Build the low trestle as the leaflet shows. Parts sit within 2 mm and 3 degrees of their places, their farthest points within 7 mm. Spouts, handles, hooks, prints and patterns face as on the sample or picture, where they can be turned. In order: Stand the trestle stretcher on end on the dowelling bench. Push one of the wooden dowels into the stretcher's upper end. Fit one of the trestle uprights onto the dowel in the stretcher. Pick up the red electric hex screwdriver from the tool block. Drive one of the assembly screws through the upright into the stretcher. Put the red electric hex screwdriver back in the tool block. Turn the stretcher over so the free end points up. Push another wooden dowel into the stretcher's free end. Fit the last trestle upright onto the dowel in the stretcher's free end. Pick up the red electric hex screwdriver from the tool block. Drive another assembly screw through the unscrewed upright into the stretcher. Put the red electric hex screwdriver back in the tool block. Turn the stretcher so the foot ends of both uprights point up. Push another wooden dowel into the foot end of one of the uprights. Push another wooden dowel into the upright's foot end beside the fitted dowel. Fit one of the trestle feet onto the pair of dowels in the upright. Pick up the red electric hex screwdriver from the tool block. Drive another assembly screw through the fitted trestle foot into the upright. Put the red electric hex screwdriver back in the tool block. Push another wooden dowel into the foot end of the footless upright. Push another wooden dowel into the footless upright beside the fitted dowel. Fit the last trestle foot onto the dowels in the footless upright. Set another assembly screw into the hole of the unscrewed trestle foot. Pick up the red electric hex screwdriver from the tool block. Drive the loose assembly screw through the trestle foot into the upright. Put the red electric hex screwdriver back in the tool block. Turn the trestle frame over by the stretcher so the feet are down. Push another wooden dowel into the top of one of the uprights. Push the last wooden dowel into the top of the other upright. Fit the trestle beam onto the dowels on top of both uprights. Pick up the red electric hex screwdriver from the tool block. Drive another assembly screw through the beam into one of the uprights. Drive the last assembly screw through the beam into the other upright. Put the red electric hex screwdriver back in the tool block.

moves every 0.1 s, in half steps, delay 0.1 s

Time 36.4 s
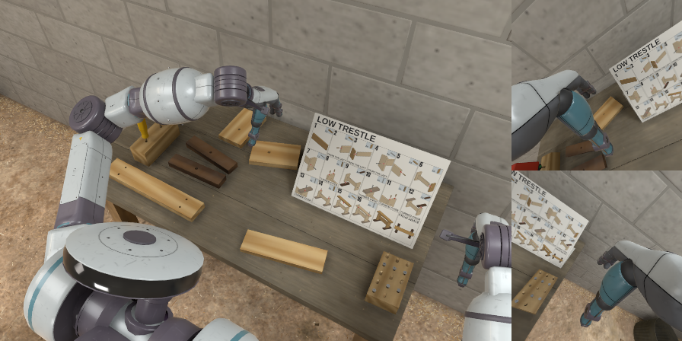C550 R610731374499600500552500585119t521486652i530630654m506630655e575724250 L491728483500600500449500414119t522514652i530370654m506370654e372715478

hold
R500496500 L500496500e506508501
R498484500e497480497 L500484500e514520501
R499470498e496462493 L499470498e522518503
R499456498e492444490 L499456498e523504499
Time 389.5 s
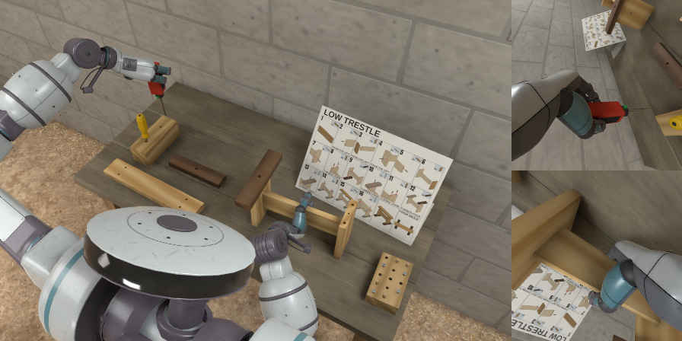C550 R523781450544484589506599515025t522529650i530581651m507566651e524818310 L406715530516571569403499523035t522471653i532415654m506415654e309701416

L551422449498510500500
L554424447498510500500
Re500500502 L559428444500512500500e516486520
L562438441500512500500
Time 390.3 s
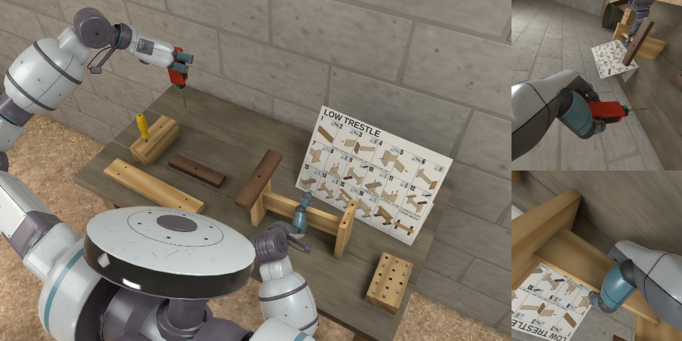C550 R523781450544484589506599515025t522529650i530581651m507566651e524818310 L435687503527571565408499540035t522471653i532415654m506415654e316696426

L575484429500512498500
L575492427500512500500e523488522
L575494427498512500500e525486525
L575496427498512500500e530486528
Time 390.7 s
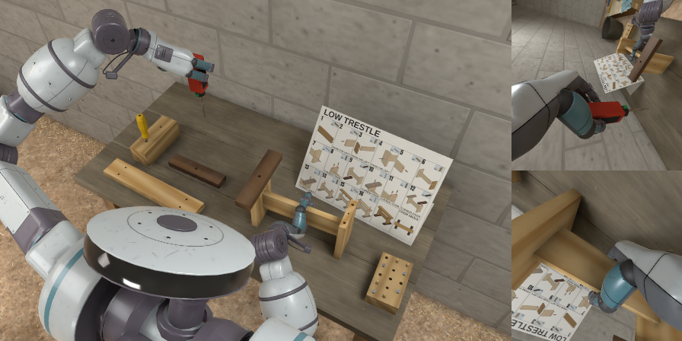C550 R523781450544484589506599515025t522529650i530581651m507566651e524818310 L450685489532571562412499547035t522471653i532415654m506415654e321694431

L575500427500512500500e534490531
L575500426500512500500e536488531
L577498426499512498500e540484532
L577496426499512498500
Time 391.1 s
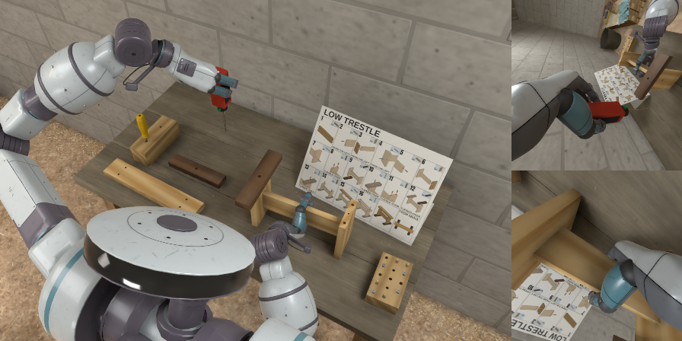C550 R523781450544484589506599515025t522529650i530581651m507566651e524818310 L467685473537572559416499554035t522471653i532415654m506415654e329691438

L575500427500512500500
L575500427500512500500
L575498427500512500500e559478537
L575498427500512500500e561474535
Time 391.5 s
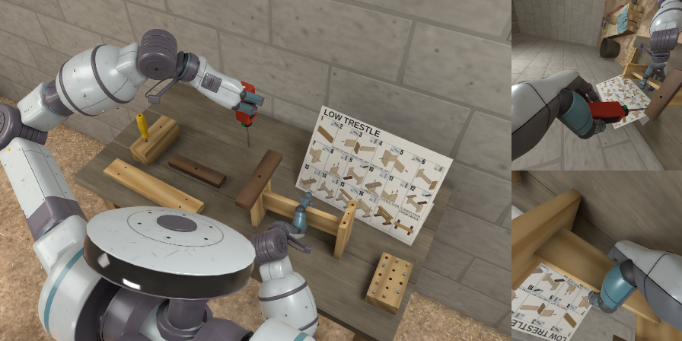C550 R523781450544484589506599515025t522529650i530581651m507566651e524819310 L486685456542572555421499562035t522471653i532415654m506415654e342687446

L575498426498512500500m501518492e567478537
L577498426498512500500e574476536
Rt504543486m500491497 L577500428500512500500e576478535
L575500427500512498500e579476529
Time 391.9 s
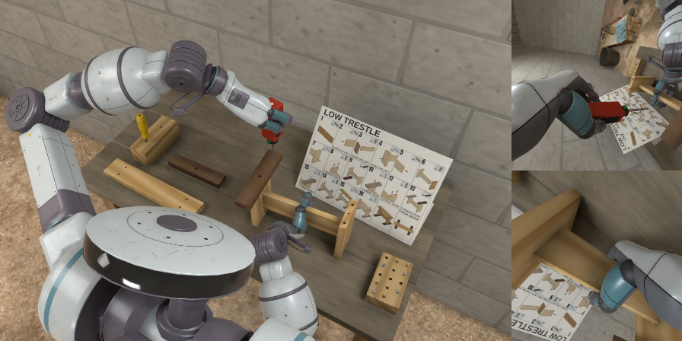C550 R523781450544484589506599515025t522529650i530581651m507566651e524818310 L503685440547572551427499568035t522471653i532415654m507415654e358682454

L575500427500512498500e582478528
L575502427500512500500e587474525
L575510427498512500500e587482523
L573520429499512498500e584488518
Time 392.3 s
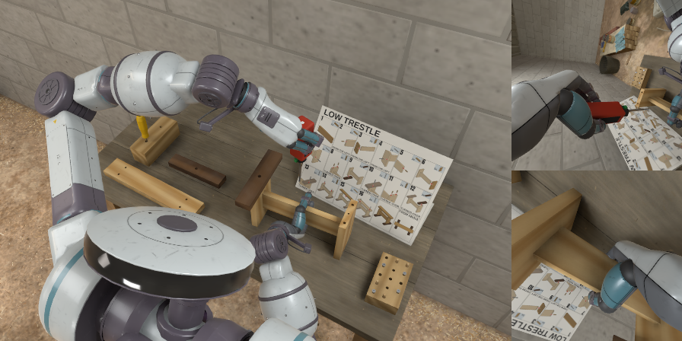C550 R523781450544484589506599515025t522528650i530581651m507567652e524818310 L520686424551572547433499574035t522471653i532415654m507415654e377676460

L570532430500512500500e584496518
L567540434500514500500e585500514
L566548438500514500500e581508513
L562556441500512498500t507450479i497533487m500518493e578516510
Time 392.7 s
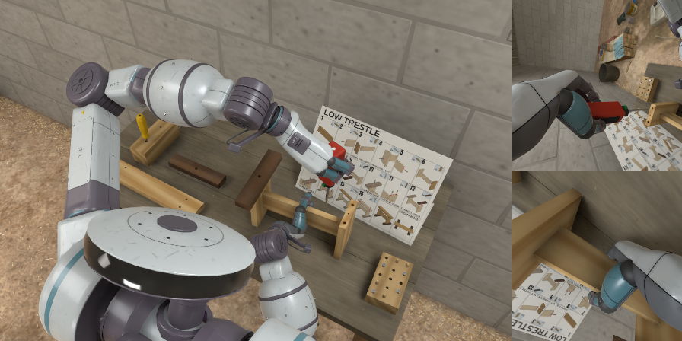C550 R523781450544484589506599515025t522529650i530581651m507567652e524818310 L534693411554572543439499579035t522471653i532415654m507415654e396676463

L557566444500512498500e576526508
L554572447498512500500e570534509
L551574451498512500500e569534504
L550576452500512500500
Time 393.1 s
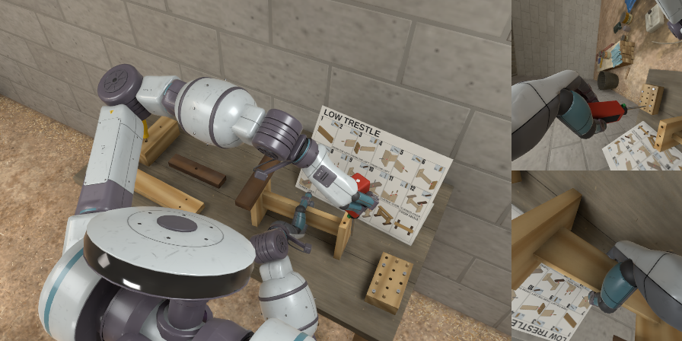C550 R523781450544484589506599515025t522528650i530581651m507567652e524819310 L547708399558572537446499584034t524471653i527415654m506417654e413682464

L550576452500512500500
L550576452500510498500
L549576452500510498500e570544492
L543572457500510500500t503450479i502533488
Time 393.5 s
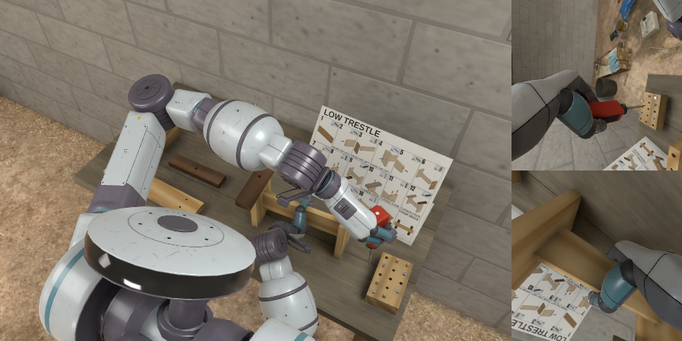C550 R523781450544484589506599515025t522529650i530581651m507567652e524818310 L560728387561572532454499589034t524471653i527415654m506417654e429692463

L535566467500508500500
L519558480498506500500
L506542493
L498526500
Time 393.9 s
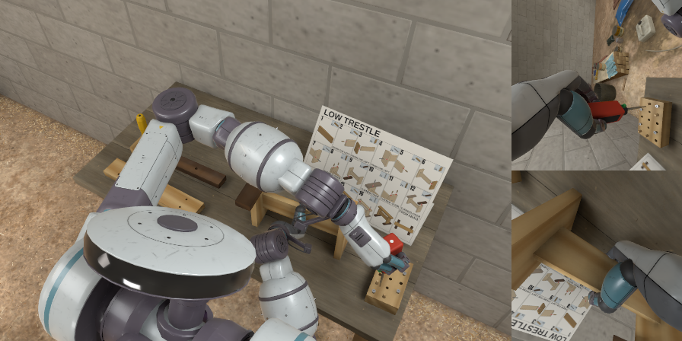C550 R523781450544484589506599515025t522528650i530581651m507567652e524818310 L565740382562573529458500591035t524471653i529415654m506417654e436700462

hold
hold
hold
Lt502450479
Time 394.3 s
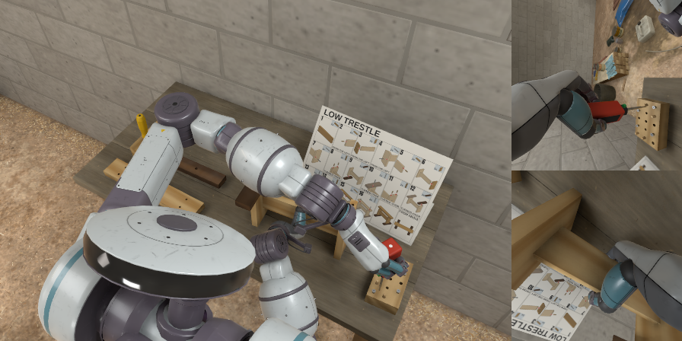C550 R523781450544484589506599515025t522528650i530581651m507567652e524818310 L565742381562573529458500591035t524471653i529415654m506417654e436702462

hold
hold
Rm500490496
hold
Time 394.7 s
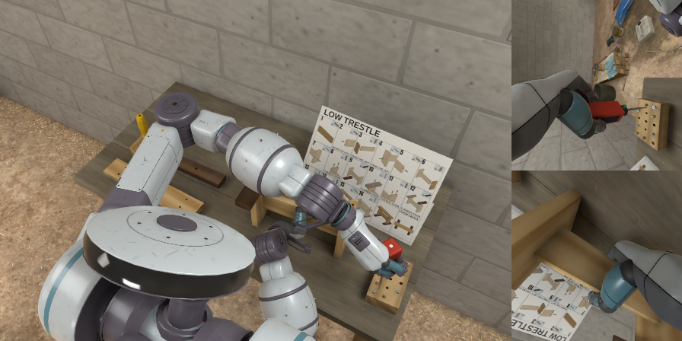C550 R523781450543484589506599515025t522528650i530581651m506566651e524818310 L565742381562573529458500591035t522471653i529415654m506416654e436702462

hold
L491508502
L485516505
L486518505
L493514502
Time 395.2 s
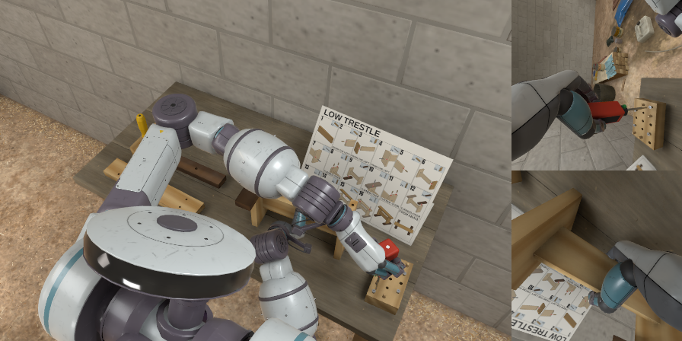C550 R523781450543484589507599515025t522528650i530581651m506566651e524818310 L563745383563572529458500591035t522471653i529415654m506416654e433704463

L498512500
L499510498e502500499
hold
hold
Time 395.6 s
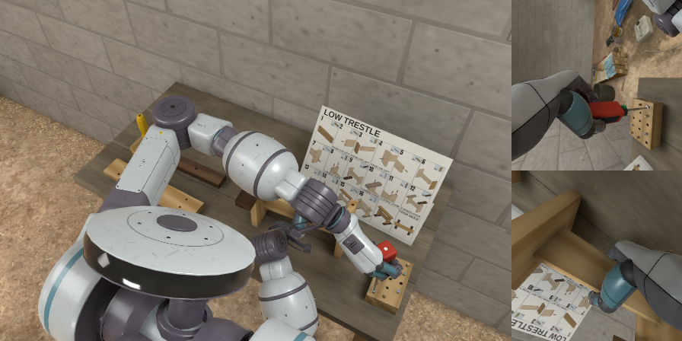C550 R523781450544484589506599515025t522528650i530581651m506566651e524818310 L563746382563572529458500591035t522471653i529415654m506416654e433705463

hold
L502498500
L500496500
L500494498
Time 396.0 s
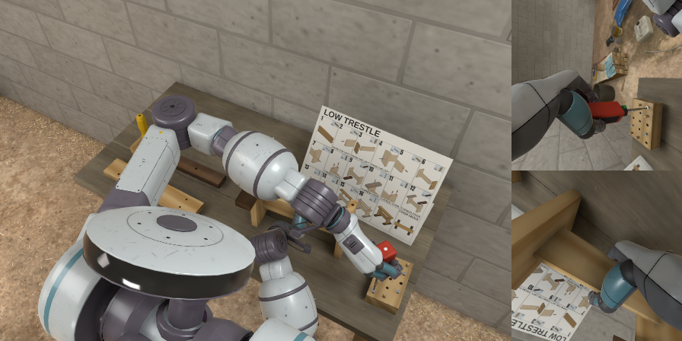C550 R523781450544484589506599515025t522528650i530581651m506566651e524818310 L563746382562573529458500591035t522471653i529415654m506416654e433704463

L499492498
L499496498
L498502500
L498508500
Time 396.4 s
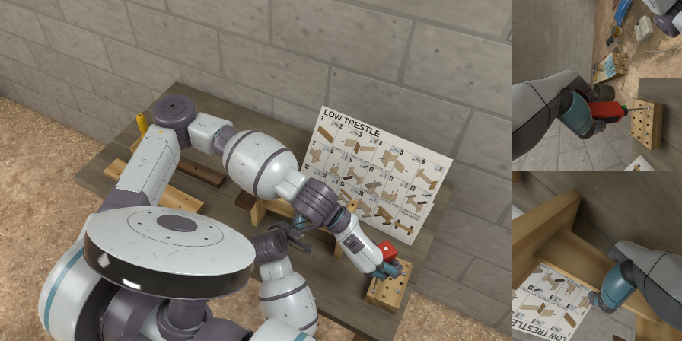C550 R523781450544484589506599515025t522528650i530581651m506566651e524818310 L563746382562573529458500591035t522471653i529415654m506416654e433704463

L500508500
hold
L500504500
L500502500502500500500
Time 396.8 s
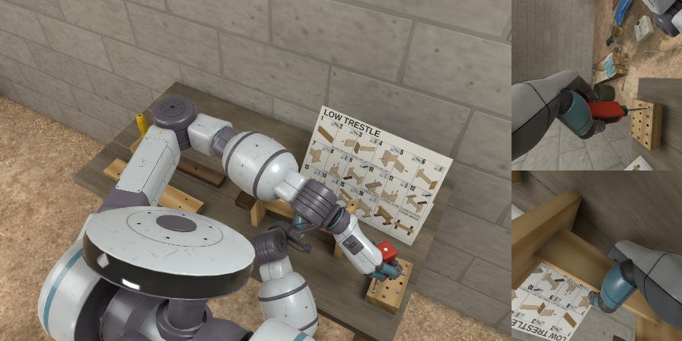C550 R523781450543484589506599515025t522528650i530581651m506566651e524818310 L562746382563572529458500591035t521471653i529415654m506416654e433705463

hold
hold
hold
hold
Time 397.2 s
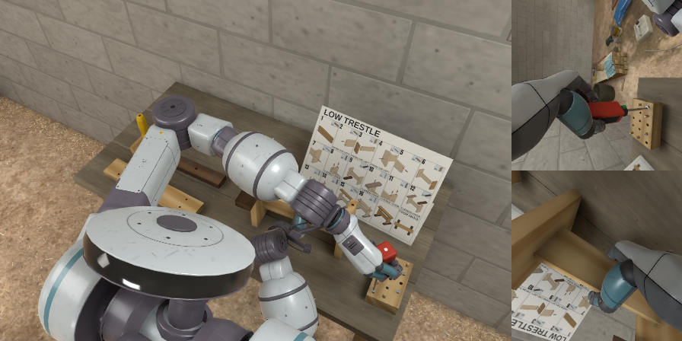C550 R523781450544484589507599515025t522528650i530581651m506566651e524818310 L563746382563572529458499591035t521471653i529415654m506416654e433705463

hold
L500500500
L500496500
L498494500
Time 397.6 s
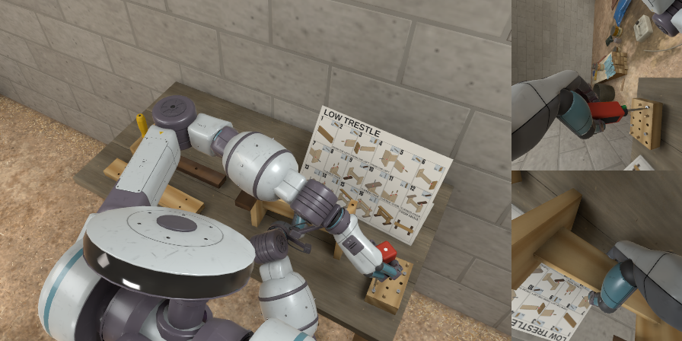C550 R523781450544484589506599515025t522528650i530581651m506566651e524818310 L563746382563572529458499591035t521471653i529415654m506416654e433705463

L496492499
L496496499
L498500500
L500508500
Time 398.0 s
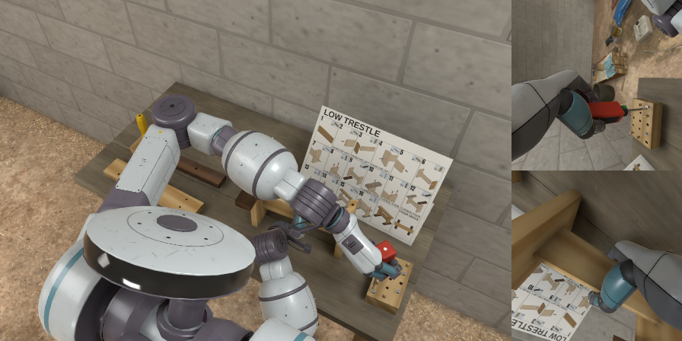C550 R523781450543484589506599515025t522528650i530581651m506566651e524818310 L562746382563572529458499591035t521471653i529415654m506416654e433704463

L500508500
L500500500
L500494500
L504492499
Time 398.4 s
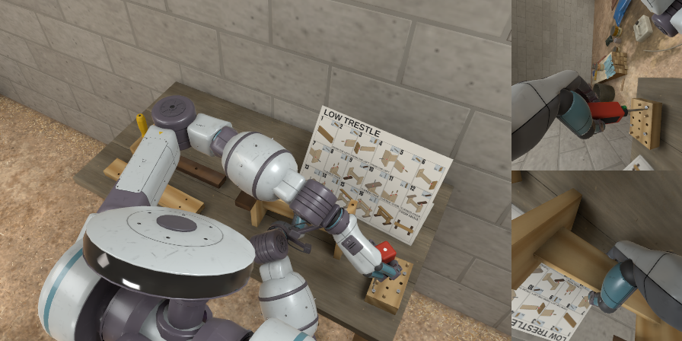C550 R523781450543484589506599515025t522528650i530581651m506566651e524818310 L562746382563572529458499591035t521471653i529415654m506416654e433705463

L504492499
L502498499
L500502498
L500508498
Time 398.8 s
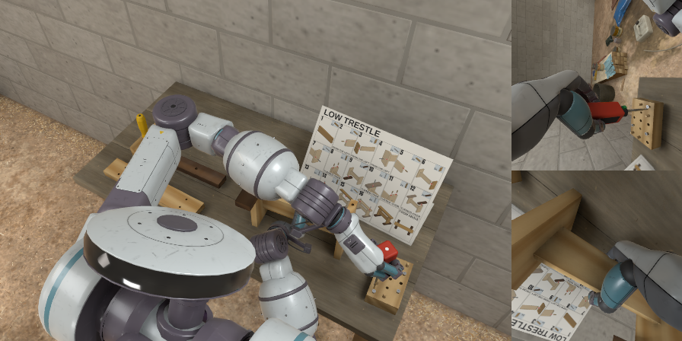C550 R523781450544484589506599515025t522528650i530581651m506566651e524818310 L563746382563572529458499591035t521471653i529415654m506416654e434705463

L500508500
Rt503543486m501490496
L498502500
hold
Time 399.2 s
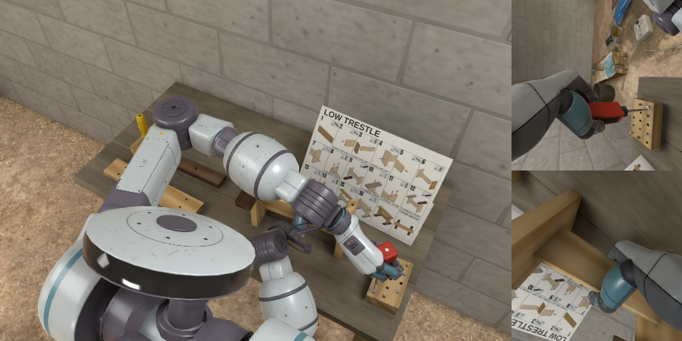C550 R523781450543484589506599515025t522528650i530581651m507566651e524818310 L563746382563572530458499591035t520471653i529415654m506415654e434705463

hold
hold
hold
hold
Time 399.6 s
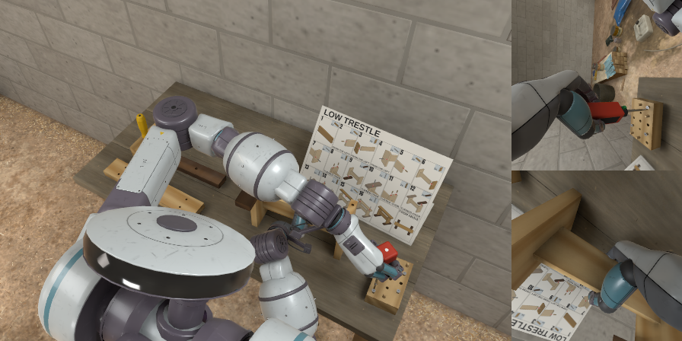C550 R523781450543484589506599515025t522528650i530581651m507566651e524818310 L563746382563572530458499591035t520471653i529415654m506415654e434705463

L500498500
L500496500
L498494501
L495492503
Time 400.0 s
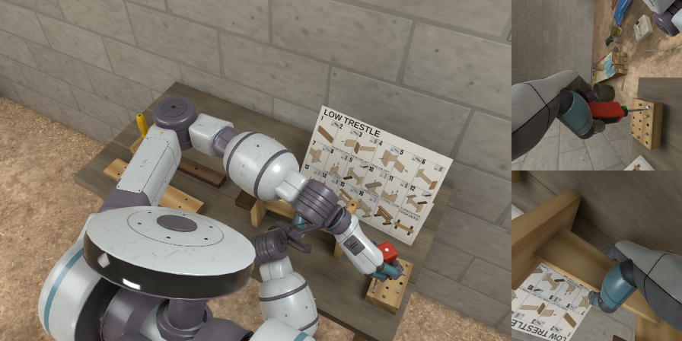C550 R523781450543484589506599515025t522528650i530581651m507566651e524818310 L563746382563572529458499591035t520471653i529415654m506415654e434705463

hold
L498500500
L500508500
L500510500
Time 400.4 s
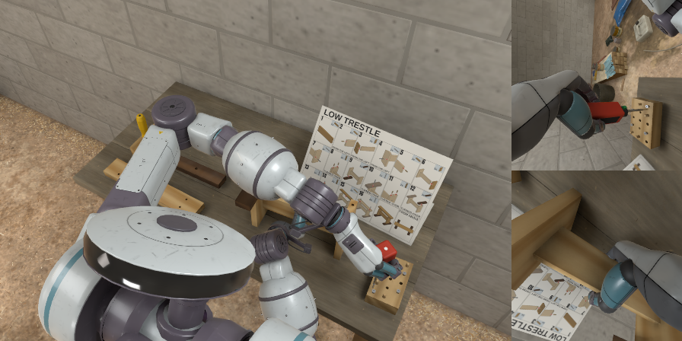C550 R523781450543484589506599515025t522528650i530581651m507566651e524818310 L562746383563572529458499591035t520471653i529415654m506415654e433705463

L500498500
L499488498
L499488496
L501494494
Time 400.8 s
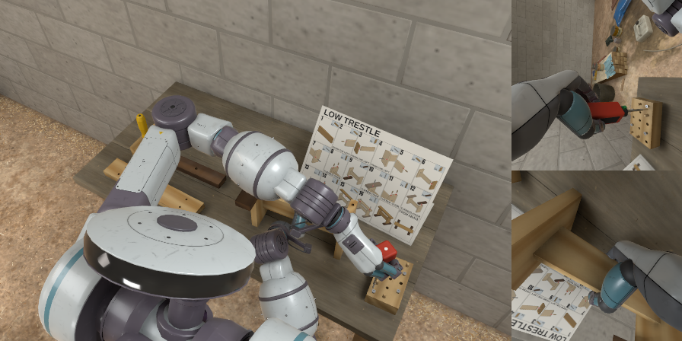C550 R523781450543484589506599515025t522528650i530581651m507566651e524818310 L563746382563572529458499591035t520471653i529415654m506415654e433705463

hold
L500502498
L498508500e500502500
L498510500e500502500
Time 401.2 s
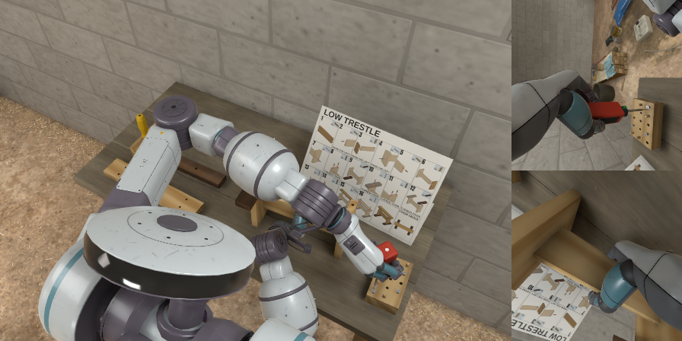C550 R523781450543484589506599515025t522528650i530581651m507566651e524818310 L563746382563572530458499591035t520471653i529415654m506415654e434705463

Le500502500
L500502500
hold
hold
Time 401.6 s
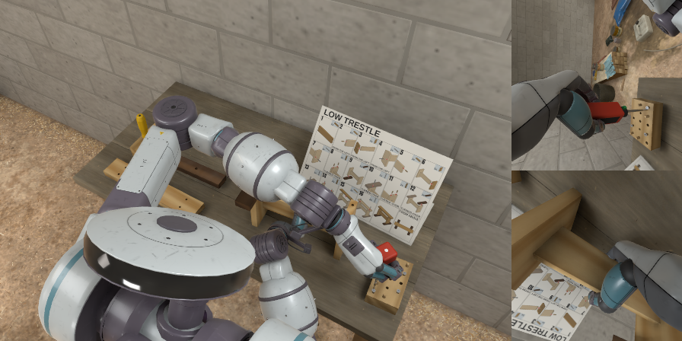C550 R523781450544484589506599515025t522528650i530581651m507566651e524819310 L563746382563572530458499591035t520471653i529415654m506415654e434705463

Lt507450479
hold
hold
hold
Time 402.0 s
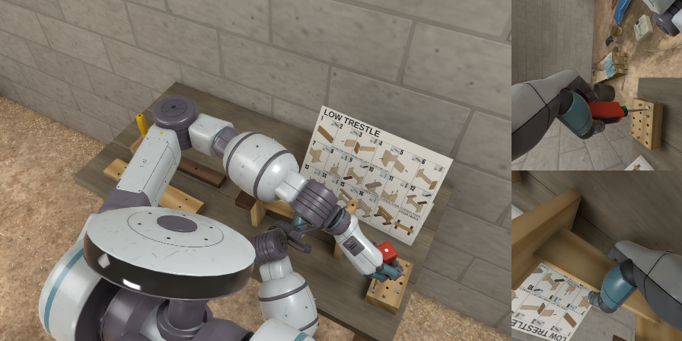C550 R523781450543484589506599515025t522528650i530581651m507566651e524819310 L563746382563572530458499591035t520471653i529415654m506415654e434705463

hold
hold
L500498500
L500496500
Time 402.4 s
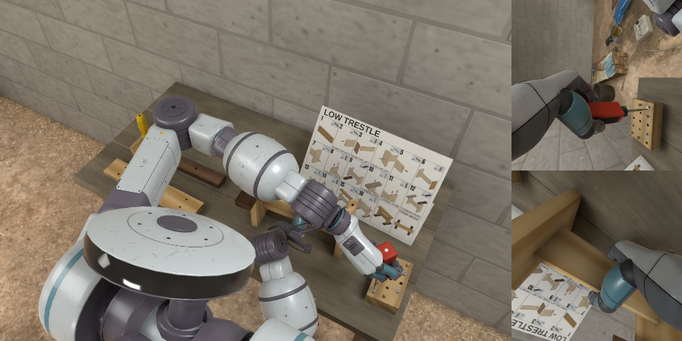C550 R523781450544484589506599515025t522528650i530581651m507566651e524819310 L563746382563572530458499591035t521471653i529415654m506415654e434705463

L498494500
L496492499
L496496499
L498502500
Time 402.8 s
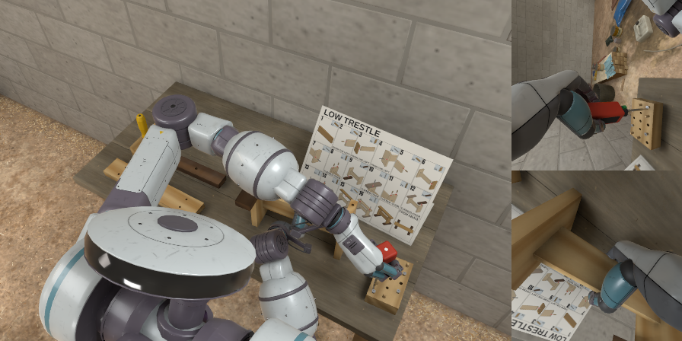C550 R523781450543484589506599515025t522528650i530581651m507566651e524819310 L562746382563572529458499591035t521471653i529415654m506416654e434704463

L500508500
L500508500
L499500498
L500494498
